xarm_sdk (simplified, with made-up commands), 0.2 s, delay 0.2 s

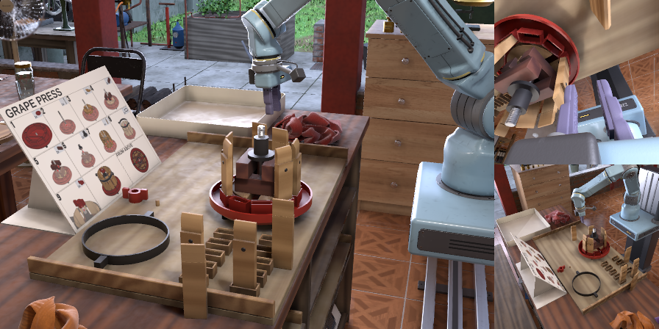R 524 -1 215, -10 3 -99, -26 -96 0, 23. Base. Camera 167 1302 621, 28 -88 -37, -95 -30 0
arm.set_servo_cartesian([523.9, -1.3, 214.9, 180.0, 6.0, -15.4])
arm.set_gripper_position(271)
base.move(0.0, 0.0, 0.0)

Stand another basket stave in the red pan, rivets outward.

arm.set_servo_cartesian([553.7, -50.5, 182.6, 179.9, 6.1, -13.5])
